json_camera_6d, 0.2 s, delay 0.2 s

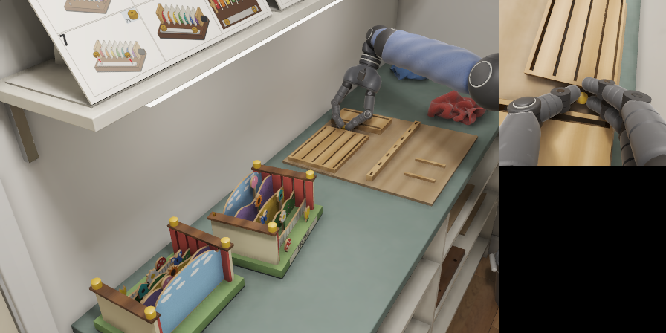R 284 -130 1593, -36 92 13, -88 -38 29, 5, tips 0 -15 176, 15 8 177, -15 17 178. Base. Camera 1595, -7 -85 -52
{"arm": {"position": [0.284, -0.130, 1.593], "rotation": [-0.322, 0.012, -0.947, -0.877, -0.380, 0.293], "gripper": 0.005, "thumb": [0.000, -0.015, 0.176], "index": [0.015, 0.008, 0.177], "middle": [-0.015, 0.017, 0.178]}, "base": [0.000, 0.000, 0.000]}

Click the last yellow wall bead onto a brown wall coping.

{"arm": {"position": [0.325, -0.120, 1.564], "rotation": [-0.321, 0.005, -0.947, -0.876, -0.383, 0.294], "gripper": 0.002, "thumb": [0.000, -0.014, 0.176], "index": [0.015, 0.009, 0.178], "middle": [-0.015, 0.012, 0.176]}, "base": [0.000, 0.000, 0.000]}
